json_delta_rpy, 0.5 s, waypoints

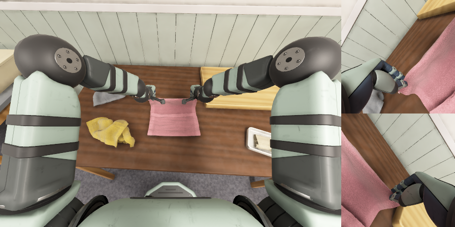R 601 -121 96, 17 0 -99, 98 7 17, 1, tips 12 30 105, 18 44 106, 3 43 106, -11 39 102. L 599 97 97, 16 0 -99, -98 7 -16, 0, tips 13 -29 104, 18 -42 105, 4 -41 107, -10 -38 102. Base. Head 0 55. Camera 128 0 623, 57 0 -82, 0 -100 0

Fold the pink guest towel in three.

{"right": {"position": {"x": -39.2, "y": 0.0, "z": 6.9}, "rotation": {"roll": 0.1, "pitch": -1.9, "yaw": 0.0}, "grip": 0.00, "thumb": {"thumb_x": 5.3, "thumb_y": 36.4, "thumb_z": -20.3}, "index": {"index_x": -2.0, "index_y": -23.5, "index_z": -12.3}, "middle": {"middle_x": 1.5, "middle_y": -11.4, "middle_z": -6.9}, "ring": {"ring_x": 0.2, "ring_y": -0.2, "ring_z": -0.3}}, "left": {"position": {"x": -39.3, "y": 0.5, "z": 7.2}, "rotation": {"roll": 0.0, "pitch": -2.1, "yaw": 0.0}, "thumb": {"thumb_x": 4.0, "thumb_y": -34.3, "thumb_z": -18.6}, "index": {"index_x": -2.6, "index_y": 19.3, "index_z": -11.0}, "middle": {"middle_x": 0.8, "middle_y": 13.7, "middle_z": -8.2}, "ring": {"ring_x": 0.0, "ring_y": -0.4, "ring_z": -0.4}}, "base": {"forward": -0.1, "left": 0.0, "turn_left": 0.0}}
